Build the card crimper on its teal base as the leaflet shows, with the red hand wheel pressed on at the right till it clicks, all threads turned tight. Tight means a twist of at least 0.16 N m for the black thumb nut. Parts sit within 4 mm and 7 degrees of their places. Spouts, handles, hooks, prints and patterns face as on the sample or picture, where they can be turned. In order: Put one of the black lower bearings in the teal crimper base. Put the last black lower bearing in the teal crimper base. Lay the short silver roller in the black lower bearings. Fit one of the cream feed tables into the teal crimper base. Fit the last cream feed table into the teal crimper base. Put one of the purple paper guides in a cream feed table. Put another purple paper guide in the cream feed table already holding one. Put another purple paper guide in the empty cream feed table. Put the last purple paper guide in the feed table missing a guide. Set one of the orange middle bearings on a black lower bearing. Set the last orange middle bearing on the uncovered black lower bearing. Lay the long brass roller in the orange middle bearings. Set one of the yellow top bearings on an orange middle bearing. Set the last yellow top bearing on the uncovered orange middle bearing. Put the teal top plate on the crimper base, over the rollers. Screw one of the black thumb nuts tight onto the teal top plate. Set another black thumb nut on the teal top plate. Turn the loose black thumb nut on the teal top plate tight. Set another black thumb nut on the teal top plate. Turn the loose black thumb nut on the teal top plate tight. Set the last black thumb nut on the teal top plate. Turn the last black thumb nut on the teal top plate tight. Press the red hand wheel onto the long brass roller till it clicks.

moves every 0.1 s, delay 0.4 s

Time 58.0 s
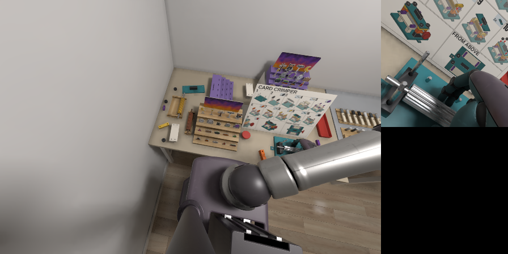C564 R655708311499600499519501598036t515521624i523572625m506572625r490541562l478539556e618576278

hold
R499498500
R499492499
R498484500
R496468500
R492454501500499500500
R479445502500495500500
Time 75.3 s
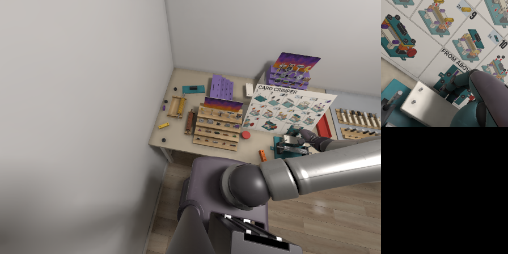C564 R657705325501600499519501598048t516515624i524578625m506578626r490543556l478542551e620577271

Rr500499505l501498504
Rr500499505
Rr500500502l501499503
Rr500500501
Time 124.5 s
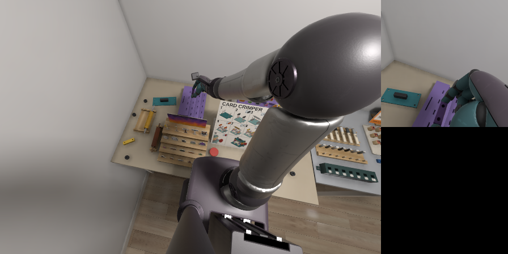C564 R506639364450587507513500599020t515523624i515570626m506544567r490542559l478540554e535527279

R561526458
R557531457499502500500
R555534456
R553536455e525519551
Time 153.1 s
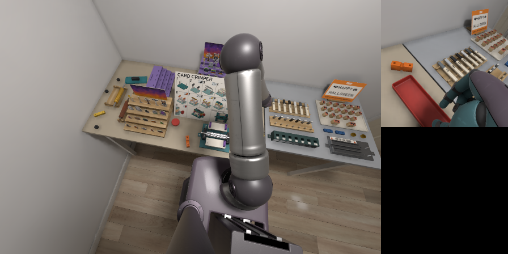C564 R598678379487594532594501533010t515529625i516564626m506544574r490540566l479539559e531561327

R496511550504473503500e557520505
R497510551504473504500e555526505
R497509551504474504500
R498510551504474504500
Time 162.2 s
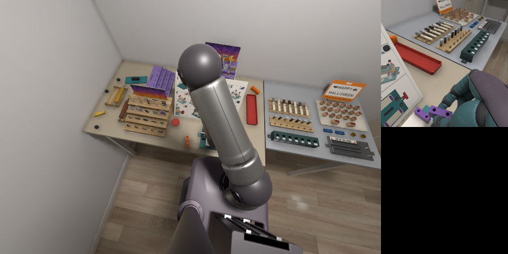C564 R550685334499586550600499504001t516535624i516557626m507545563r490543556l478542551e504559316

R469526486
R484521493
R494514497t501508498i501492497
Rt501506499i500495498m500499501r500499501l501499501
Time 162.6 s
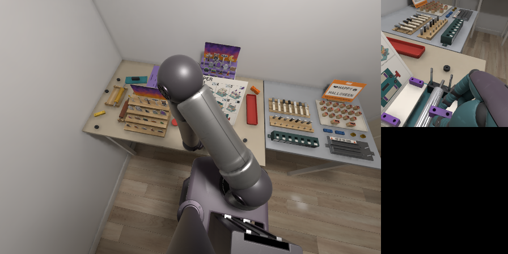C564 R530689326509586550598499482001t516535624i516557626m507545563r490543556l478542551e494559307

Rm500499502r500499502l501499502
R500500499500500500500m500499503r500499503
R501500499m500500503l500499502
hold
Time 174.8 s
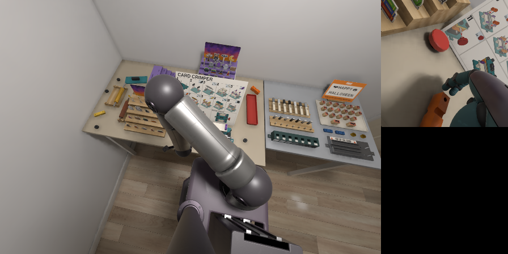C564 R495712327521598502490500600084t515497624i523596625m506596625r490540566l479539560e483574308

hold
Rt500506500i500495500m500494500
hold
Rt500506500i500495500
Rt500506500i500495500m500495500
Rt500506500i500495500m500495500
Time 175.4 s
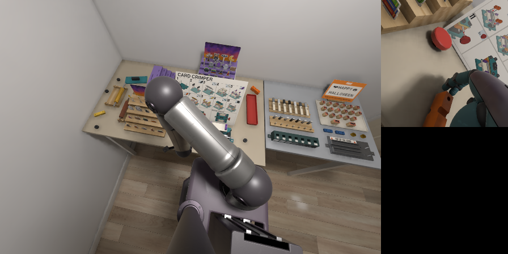C564 R495713328520598502490500600084t515498624i523596625m506596625r490540566l479539560e482575309

Rt500501500i500495500m500499500
Rt500505500i500499500m500499500
Rt500511500i500497500m500496500r500501498l500500498
Rt500517500i500495501m500493500r500500497
Ri500493501l501500497
Rt500516499i500491500m500491499r500500497
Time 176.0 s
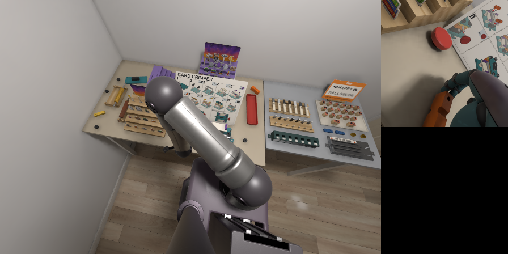C564 R495713328520598502490500600070t515504624i523588625m506589625r490540566l479539560e482575309

Rr500500497l501501497
Rt501515499
Rt501516499i499492500r500500497l500500498
Rl500500498
Rr499501497l500500498
hold
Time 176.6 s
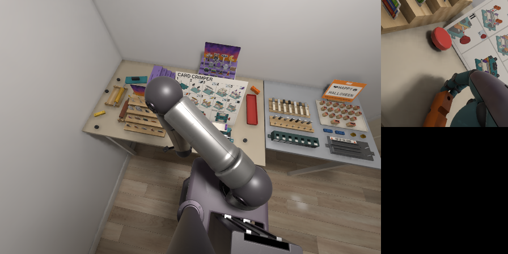C564 R495713328520598502490500600067t515506624i524588625m506588625r491540560l479540555e482575309

R501498499l500501498
R501494499
R503487500500501500500r500501499l500501499
R512477504500504500500
R523467509500507500500
R535458514500511500500t502516499r500502499l500501499
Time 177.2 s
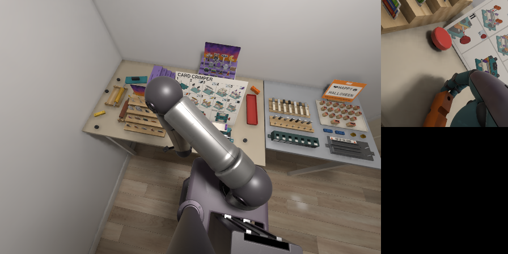C564 R495713327520598502490500600067t515506624i523588625m506588625r490541557l479540552e482575309

R543452517500513500500
R547449518500515500500
R548449518500515500500
R546451517500514500500
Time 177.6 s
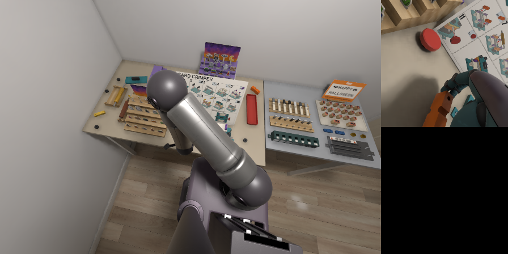C564 R499706329521598501494500600067t515506624i523588625m506588625r490541557l478541551e485569308

R541457515500513500500
R530472511
R519489507500506500500t500516499
hold
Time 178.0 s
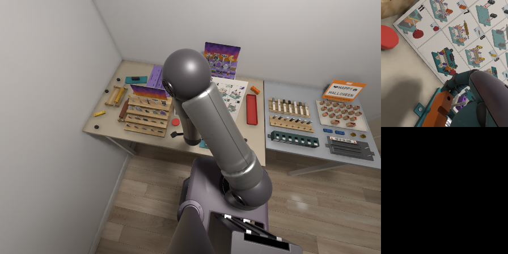C564 R512691335520598498510500600067t516506624i523588625m506588625r490543556l478542550e497554305

hold
hold
hold
hold
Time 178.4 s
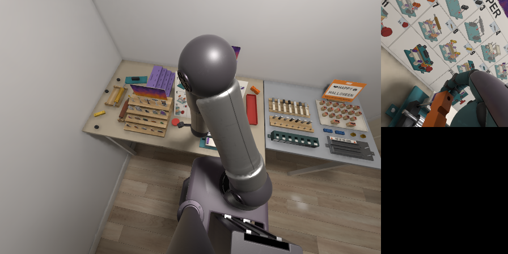C564 R521683338520598496519501598067t516506624i523588625m506588625r490543556l478542550e506544300

R502502499
R502504499
R502506499500499500500
R502506499
R501506499t499516499
R501506499
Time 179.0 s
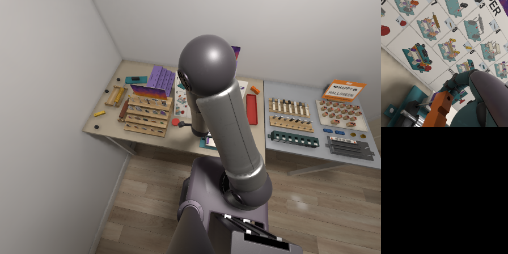C564 R522683339520598495520501598067t516506624i523588625m506588625r490543556l478542550e506545301

R501506499
R501506499
R501506499
R501506499
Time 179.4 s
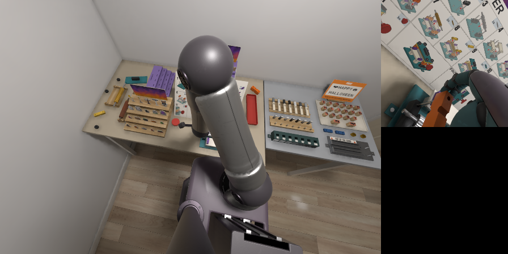C564 R522685339520598495519501598067t516506624i523588625m506588625r490543556l478542550e506547303

R501506499
R501506499
R501506499
R501506499
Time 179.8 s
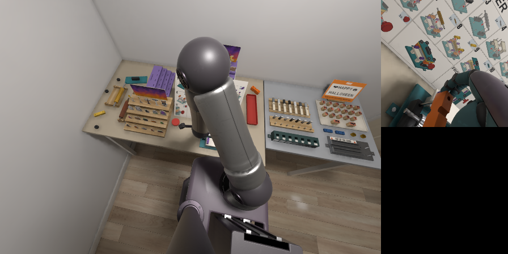C564 R522687339520598495519501598067t515506624i523588625m506588625r490543556l478542550e505549305

hold
hold
hold
R501500498
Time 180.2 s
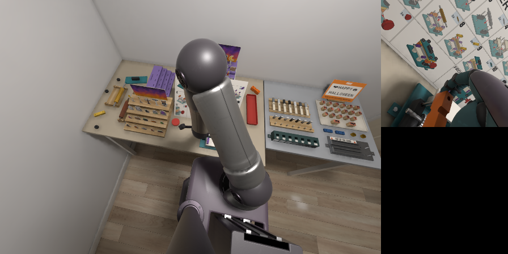C564 R522689339520598495519501598067t515506624i523588625m506588625r490543556l478542550e504551307

hold
hold
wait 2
R500505499t501516499
R499512499
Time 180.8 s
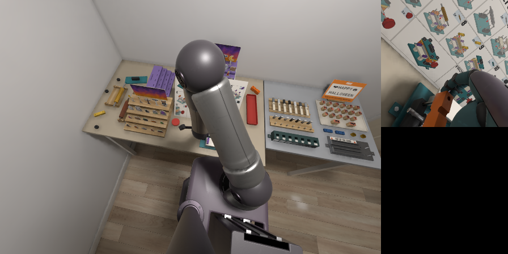C564 R522691339520598495519501598067t515506624i523588625m506588625r490543556l478542550e504552308

R499522499
R500528499
R501527499
R501521499
R501513499
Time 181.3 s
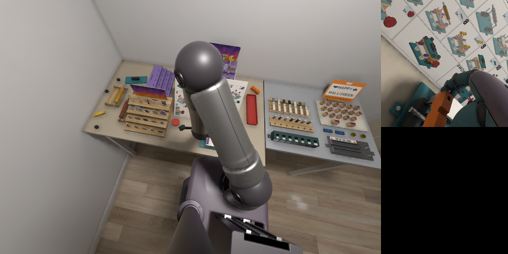C564 R522693339520598495519501598067t515506624i523588625m506588625r490543556l478542550e503553310

hold
hold
hold
hold
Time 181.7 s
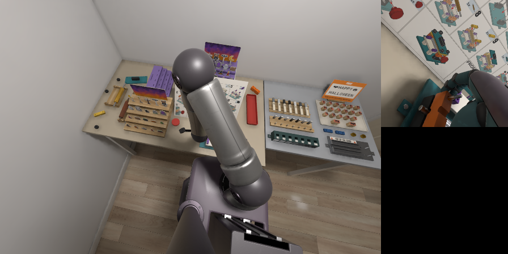C564 R522701339520598495519501598067t515506624i523588625m506588625r490543556l478542550e501561316

hold
hold
Rt501508500i500496500m500496500
Rt500501500i501500500m500499500
Rt500498500i500502500m500502500
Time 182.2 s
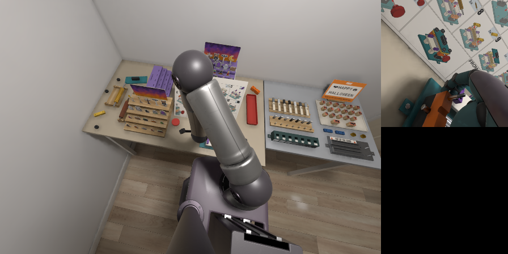C564 R522702339520598496519501598068t516505624i523588625m506588625r490543556l478542550e501563317

Rt500496500i500504500m500504500
Rt500494500i500506500m500506500r500499502l500499501
Ri500504500m500504500r500497503l501498505
Rt499498500i500501500r500498506l500498504
Rr500499504l501498506
hold
Rr500500502l501500504
Rr500500502l500500502
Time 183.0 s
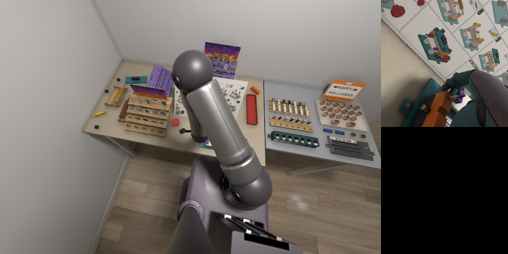C564 R522702339520598495519501598080t516499624i524594625m506594625r490542558l478541552e501563317

Rr500500502
Rr500500502l500500501
Rr500500502
Rr500500502
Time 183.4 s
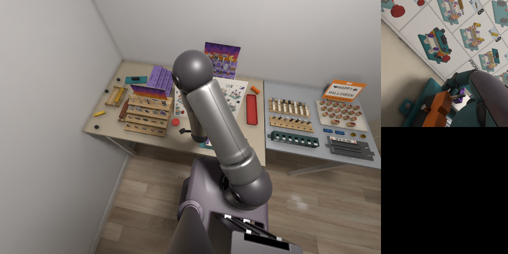C564 R522702339520598495519501598080t515499624i524594625m506594625r490541563l479539559e501563317

R501497499
R501493499
R501485499
R500475499
R500466499
R500461499
R501463499
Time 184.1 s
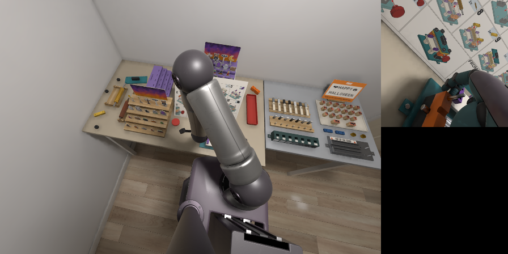C564 R522701339520598495519501598080t515499624i524594625m506594625r490540566l479539560e501563317

R501470499
R501480498
hold
hold
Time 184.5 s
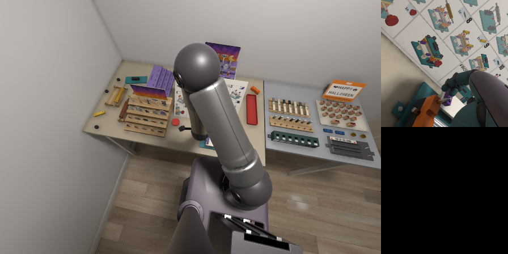C564 R522693339520598496519501598080t515499624i524594625m506594625r490540566l479539560e503554310

hold
hold
hold
Rt500499500i500502500r500499501
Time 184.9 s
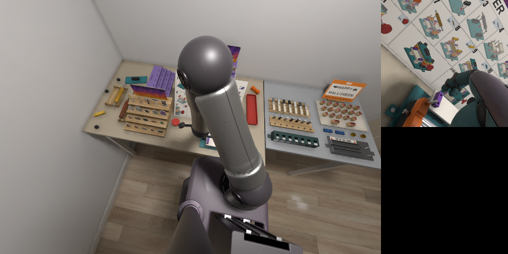C564 R522685339520598495519501598080t515499624i524594625m506594625r490540566l479539560e506547303

Rt500496500i499506500m500504500r500497512l501499504
Rt500492500i498510500m499508501r498507537l501500525
Rt500490499i497506500m498511500r497540553l497523546
Ri498506499r497566541l492558539
Rr498558517l492562517
Rm500502500r501527501l497538498
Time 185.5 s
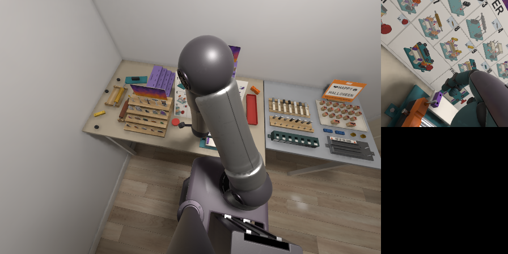C564 R522685339520598495519501598083t515498624i524596625m506595625r490539569l479539561e506546303

Rr501511498l500514495
R501498499l500506497
R501493500r500504499
R505486501t500505501i500495501m500494500r500494500l500494503
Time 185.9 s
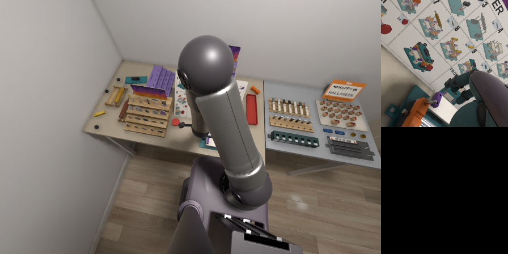C564 R522685339520598495519501598096t515488623i521605624m504605625r487596623l472588609e506546303

R517479506501502502500t500511501i500488501m500488500r500488500l501490505
R533475512501505504500t500515501i500489500m500488500r500488500l501490504
R550474519502507506500t500513500i500492499m500488500r500489500l500489503
R560475524502509508500t500512500i500492499m500488500r500488500l500489502
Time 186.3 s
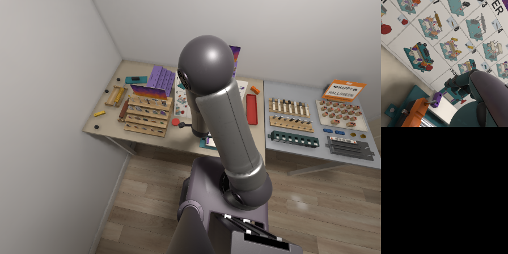C564 R522684339520598495519501598096t515488623i521605624m504607625r488607622l472603603e506546302

R567476527503510509500t500513500i500488500m500488500r500488500l500485501
R569476528503511509500t500513500i500488500m500488500r500488500l500488500
R570477528504511509500t500511500i500488500m500488500r500488500l500490500
R570478529504511509500t500509500i500488500m500488500r500488500l500496500
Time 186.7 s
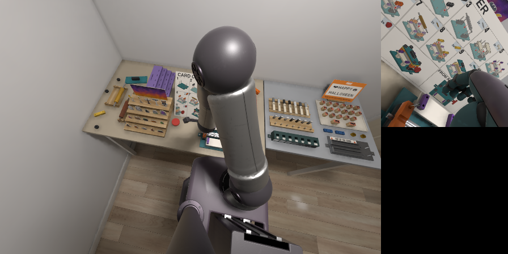C564 R529678342517598496523500597075t515503624i521592625m504593625r488593622l473590608e514540299

R570480530504511508500t500499500i500499500m500499500r500495500l500500499
R570483533505511508500t501505499i500497499m500499499r500495500l500498500
R568487537505511508500t500503500i500496500m500496500l500498500
R566492540505512509500i500495500m500495500
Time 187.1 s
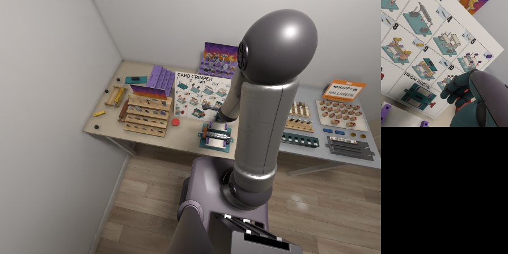C564 R548671351507600497533500594045t515518624i521578625m504578625r488578622l472574609e532535299

R564497545505512509500t500503500m500496500
R561502548506512509500t500505499i500498499m500499499
R557507551506512509500t500499500i501500500m499500500
R552512553506512509500t500504499i500498500m500499500
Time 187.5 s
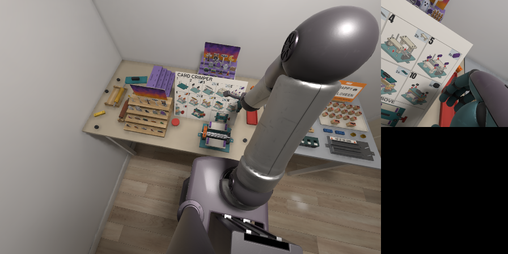C564 R569666361498600501544500590034t515523624i521571625m504572625r488570622l472572609e549535298

R548516555506512508500t501509498i500495499m500498499
R544521557507511508500t501513497i500493498m500496499
R540524559507511507500t500496501i500502500m500500501
R537527559507510507500
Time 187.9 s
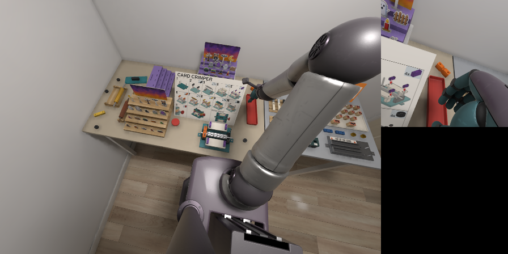C564 R587666376489599507555500584027t515526624i521568625m504569625r488569622l472571609e565541303

R536528560507511506500m500502501
R535529560507511506500i500502501
R534531559507511506500
R531533557507510505500
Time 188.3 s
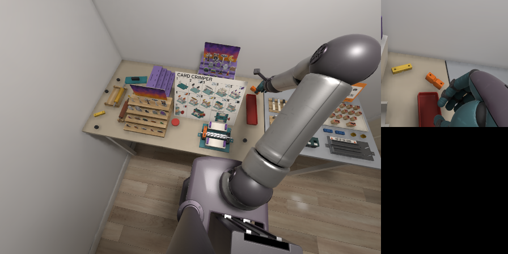C564 R601671394481597515564501577016t516534622i521563624m504566624r488569622l472571609e576553312

R526540547506508504500
R519545536505506503500
R511542521
R504533511
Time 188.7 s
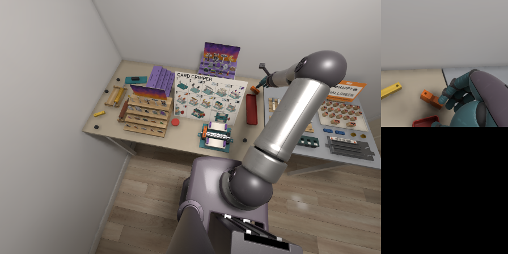C564 R612680413476594524573501569028t515525624i521569625m504568625r488569622l472571609e581569322

R500520504
hold
hold
hold
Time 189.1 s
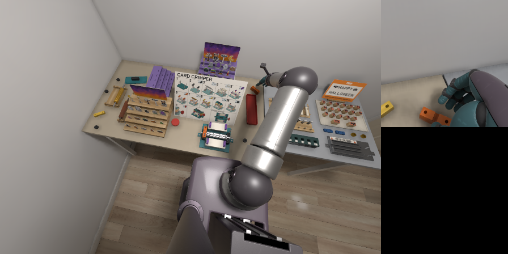C564 R620693426474592530577501563028t515525624i521569626m504568625r488569622l472571609e583589330

hold
hold
hold
hold
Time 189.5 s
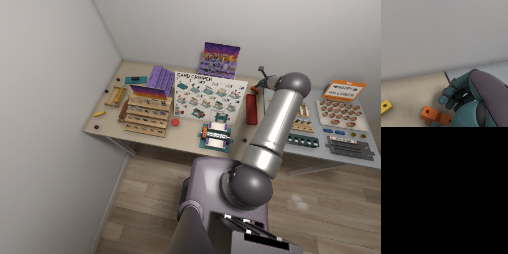C564 R620698427474591531578500563028t515525624i521569626m504568625r488569622l472571609e584594331

R499499498
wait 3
R500503501t500498500i500502500m500502500r500502500l500502500
R501508504
R502519509500501500500
R503527513
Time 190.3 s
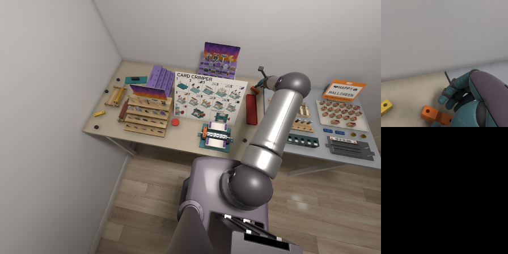C564 R620698427475591531578500563028t515525624i521569626m504568625r488569622l472571609e584594331

R503532513
R502531510
R501525505
R500519502
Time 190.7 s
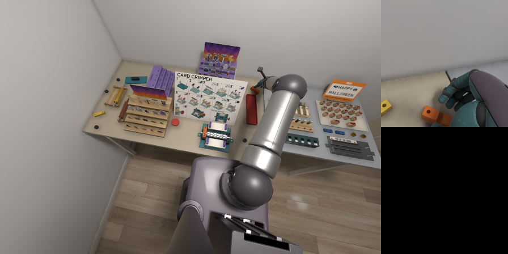C564 R620701429475592531578500563032t515523624i521570626m504570625r488571622l472573609e583597332

R500511500
R500506499
hold
hold
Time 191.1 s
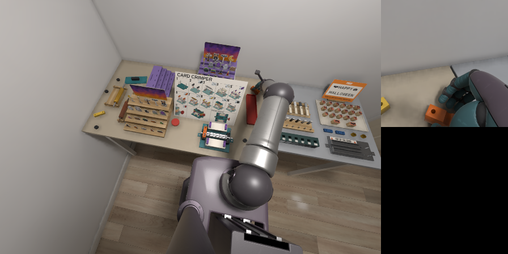C564 R621711432475592531578500562032t515523624i521571626m504570625r488571622l472573609e582609334

hold
hold
Rt500505500i500494500m500495500r500495500l500495500
hold
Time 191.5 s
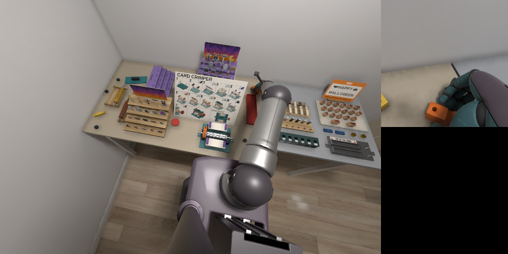C564 R621713432475591532578500562032t515523624i521571626m504570625r488571622l472573609e581613334

Ri500494500m500495500r500495500l500495500
Rt500504500i500494500m500494500r500495500l500495500
Ri500494500m500495500r500495500l500495500
Rt500504500i500494500m500494500r500495500l500495500
Rt500502499i500498499m500499499r500493500l500493500
Rt500508498i500496498m500499499
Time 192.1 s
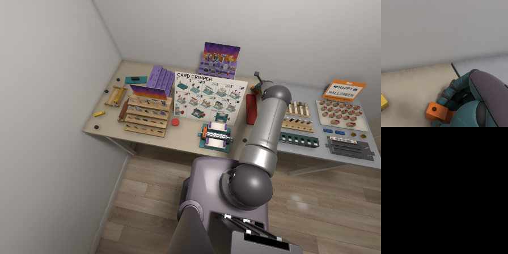C564 R621713432475591532578500562022t515528624i521565626m504565625r488566622l472568609e582613334

Rt501514496i500494497m500498498r500498499
Rt501516496i500493498m500497499r500498499
Ri499492498
Rt500514496m500497499r500498499
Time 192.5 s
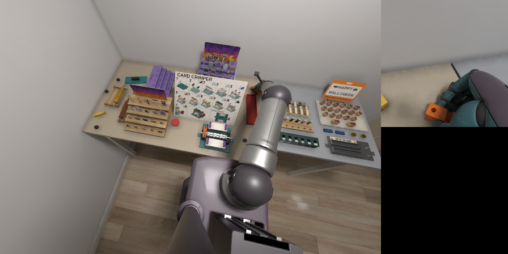C564 R621713432475591532578500562017t515528625i521560626m504561626r488560622l472561609e582613334

hold
Ri500491497
hold
hold
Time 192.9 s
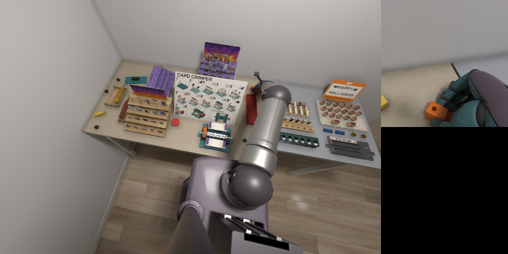C564 R621713432475592532578500562016t516530624i521561626m504560625r488559622l472558609e581613334

R500493499
R500485499
R500470499
R500456499
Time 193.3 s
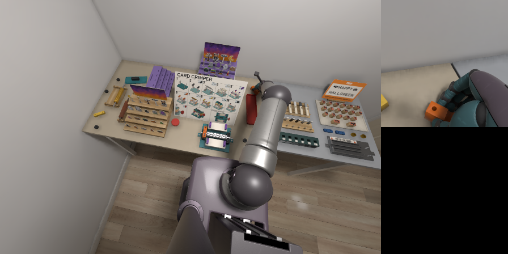C564 R621713432475591532578500562015t516530624i521561626m504560625r487559622l472558609e582613334

R500442499
R499433498
R499428498
R499426498t499513496l500499500
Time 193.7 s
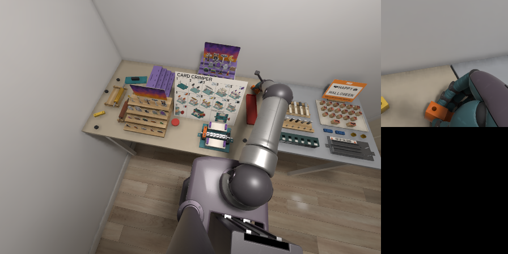C564 R621710432475591532578500562016t516530624i521561626m504560625r487559622l472558609e581610334

R500426499
R500425499
R499425499
R500425498
